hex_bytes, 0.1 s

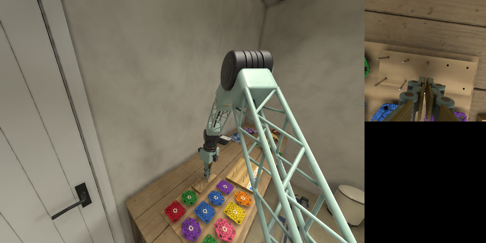R 186 694 710, 0 100 0, 72 0 70, 2. Base. Camera 776, 0 34 94, 100 0 0

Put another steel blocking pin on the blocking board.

8007FF773800800800FFF800800800
